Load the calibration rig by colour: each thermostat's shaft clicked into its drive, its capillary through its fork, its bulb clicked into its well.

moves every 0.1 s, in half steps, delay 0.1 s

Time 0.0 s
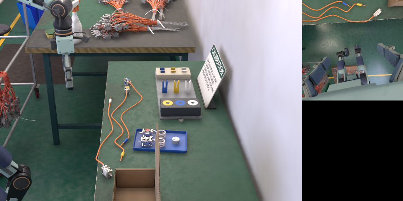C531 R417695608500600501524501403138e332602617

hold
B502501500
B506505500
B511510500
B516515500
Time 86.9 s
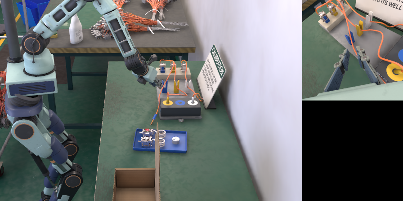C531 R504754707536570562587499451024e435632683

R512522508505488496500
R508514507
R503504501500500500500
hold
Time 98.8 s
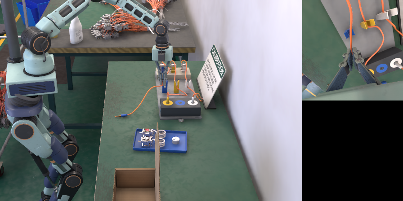C531 R511756714504600495599495489003e432644732

R501540493511486495500
R505536496508484499500
R506532499505482502500
R507528501502482505500
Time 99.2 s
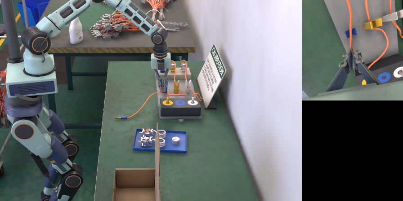C531 R511764713507600503600493499003e436646727

R507526501501484508500
R505518506497490503500
R503508512494496496500
R500500515491500491500
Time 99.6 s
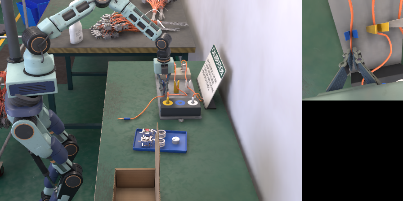C531 R513769714503600503600497509003e439650728

R498496516491502491500
R498494516491504491500
R500494515492504493533
R499496512496502495500
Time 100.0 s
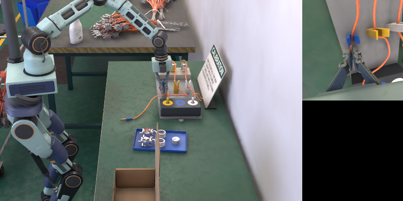C531 R513768717510599496599491507003e434649734

hold
hold
hold
R501500502
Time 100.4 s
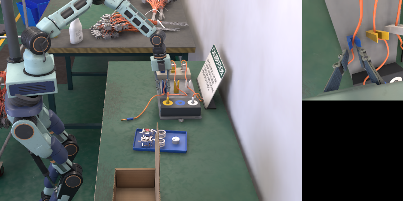C531 R512768718511599495599489507036e434649735

hold
hold
hold
R498474501
R496444500498502501496
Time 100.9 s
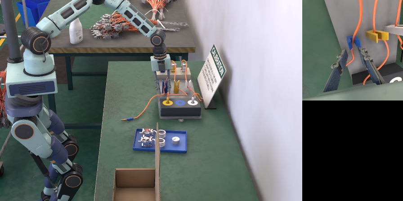C531 R512766718511599495599490507036e433648735

R489420494496508502500
R485418485495516502500
R481440471492526501500e475476509
R477470462489532505500
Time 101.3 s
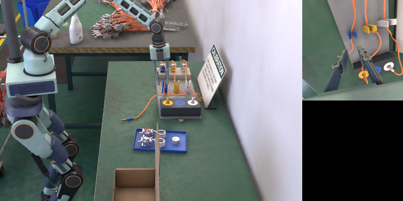C531 R509750715509599490599490496032e426640736

R476484456487536506500e495518528
R475488454487536506500e497528532
R472490451488538508500
R472494447488536508500
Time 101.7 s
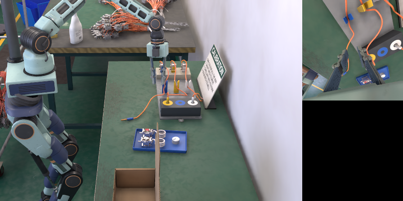C531 R504747706502598481596493473032e425643741

R471496445488536508500
R467500445489536509500
R468502442490538511500
R468504442492538510500
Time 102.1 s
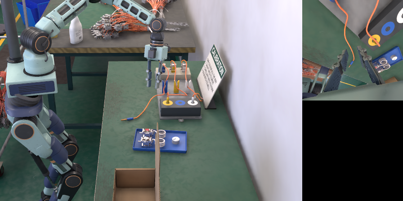C531 R497746693487596473584496445032e429649741

R468508444492536510500
R469510446492536512500
R470514448494536511500
R470516448494536511500
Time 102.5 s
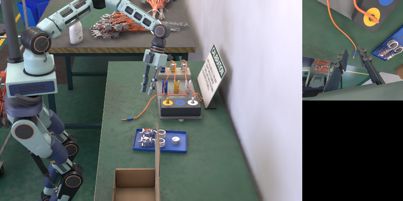C531 R490748681472592474566498425032e436655737

R472520451494536511500
R473522455495536513500
R474528457497536512500
R477534462497532512500e534534454
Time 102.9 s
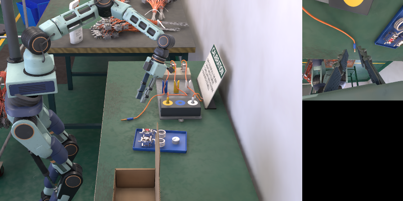C531 R485752672459589479546500411032e442661732

R480540474497520508500e525530469
R485542485500512504500
R493526494
hold
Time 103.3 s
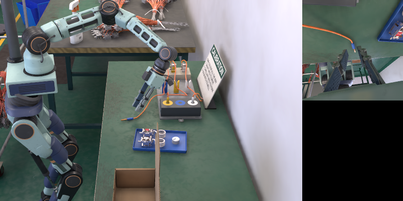C531 R481761667451586484533501406032e448669724

R500500500
hold
R500502500
R495516498498500505500
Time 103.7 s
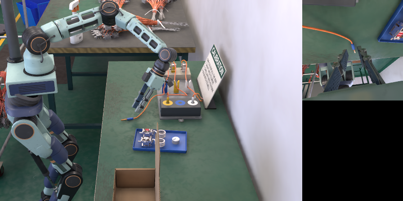C531 R481761667452586484533501406032e448669724

R487534495496500511500
R481542493496502511500
R481536493
R481530493498500501500
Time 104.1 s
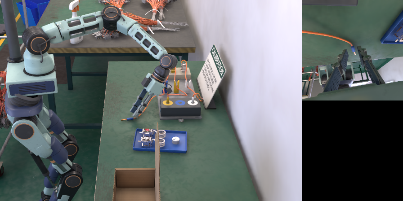C531 R478769666446583483532501405032e450676724

R485522496
R493512499
hold
R500500500
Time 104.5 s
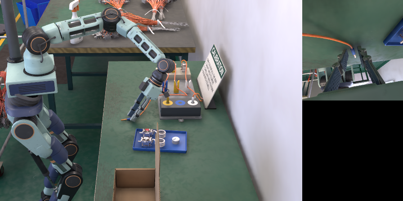C531 R476771665446582482532500405032e449677725

R500500500500500500468
hold
hold
hold
hold
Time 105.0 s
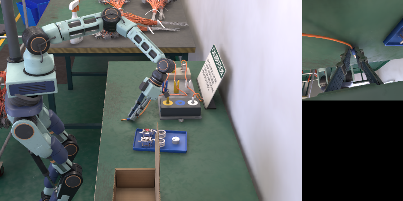C531 R476771665446582482532500405011e449677725

hold
hold
hold
hold
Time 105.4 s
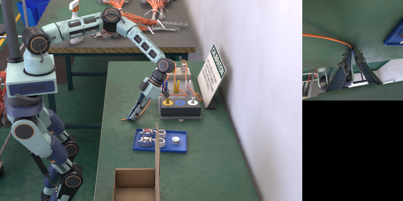C531 R476772665446582482532500405010e449677725

hold
R503480507499490503500
R507456515498480505500
R511432524494472507500
R514420527494468507500e468474551
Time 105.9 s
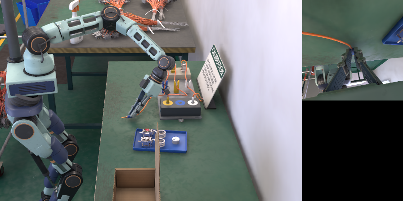C531 R477765667447581476541500409010e446673730

R513416529493464510500e463496565
R515412528493462510500e461498564
R522410530496462506500e461490555
R531408525501466502500e468480536
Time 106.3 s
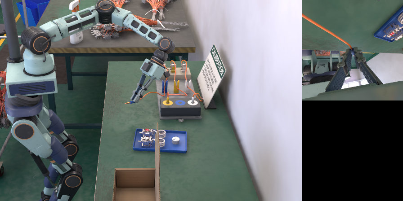C531 R480747673451577459564499423010e438671743

R549414515512474492500e481460506
R562426507523482483500e500438471
R572432499530488478500
R570440499531492475500
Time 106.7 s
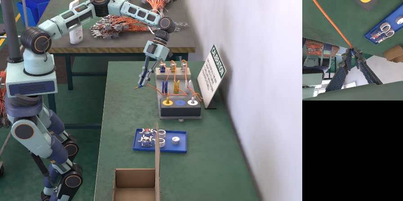C531 R491729676466585460577501436010e437659739

R565448504531492475500
R556460508531490477500
R545474513532490479500
R536488517533490481500
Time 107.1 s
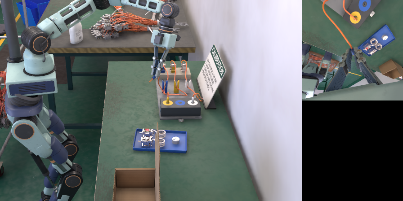C531 R503720677481595477581502441010e438651731

R530496522533488481500
R528496523533488481500
R526496523534490483500
R528498523534490483500e497468453
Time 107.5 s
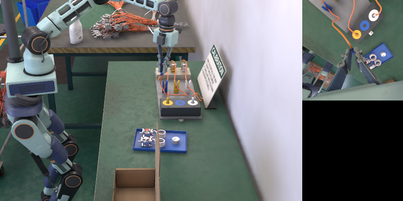C531 R511718682497600504586504450010e436641721

R528498523534488483500e496470451
R528494523533488481500
R528496523533490481500
R525500522534490483500
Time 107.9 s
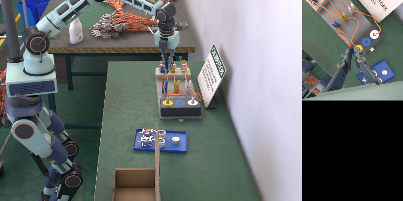C531 R516717686508596525590504457010e436637713

R525508513534492483500
R524522500534496483500
R521546484536504482500
R520562471534510483500
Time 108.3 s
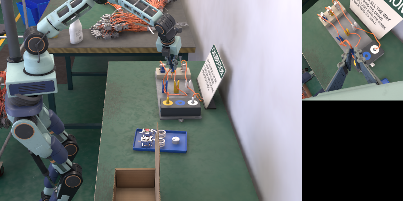C531 R523720689519583552593502463010e441639699

R519572463534512483500
R520576462532512483500
R519576463533512485500
R516572467531512486500
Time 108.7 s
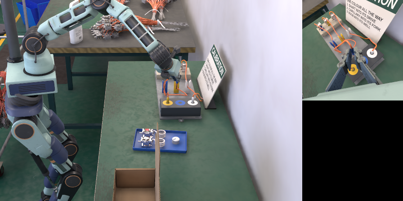C531 R527735681534565568589501455010e447651684

R514560476525508487500
R508540490516504491500
R503520497507502497500
hold
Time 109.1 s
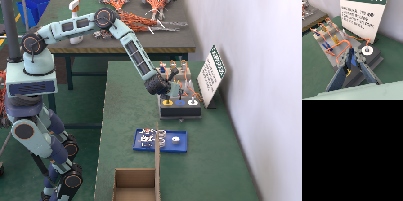C531 R530746677542550576587501451010e450660675

R500500500
hold
hold
R500504500496500500500
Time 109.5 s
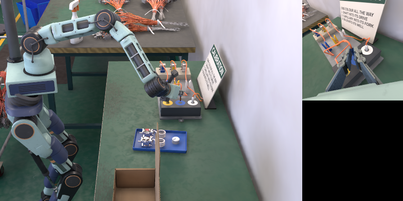C531 R530746677542549576587502451010e450661675

R500510500494500501500
R500514500494500501500
R500518500
R500520500
